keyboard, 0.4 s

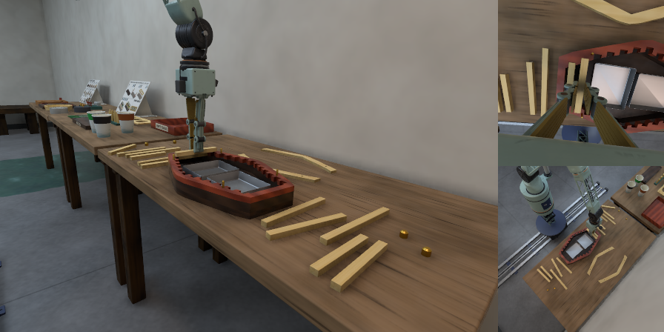R -169 214 940, 0 100 0, 61 0 -79, 17. Camera 307, 1 29 96, 100 -4 0

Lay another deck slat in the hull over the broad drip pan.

> f9 x17
